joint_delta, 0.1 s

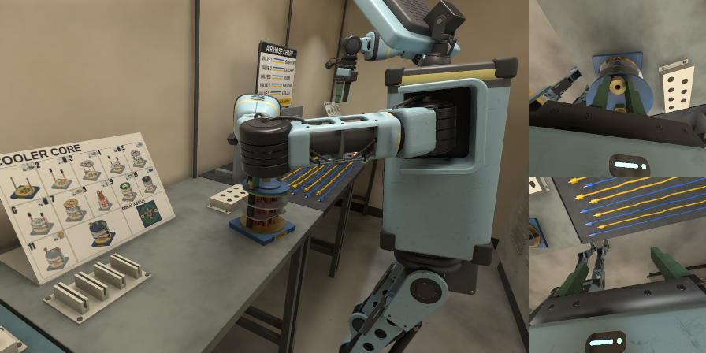R joints 3 128 21 114 129 -85 31, 339 -369 405, 0 0 -100, 0 -100 0, 110. L joints 87 43 -78 109 82 -96 122, 429 196 181, 0 0 -100, 84 -54 1, 27. Torso joints 509. Base. Camera 26 965 493, 41 -86 -32, -89 -45 9

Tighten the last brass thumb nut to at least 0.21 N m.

R502500500500500499500500 L515503481500508512226488 B500500500
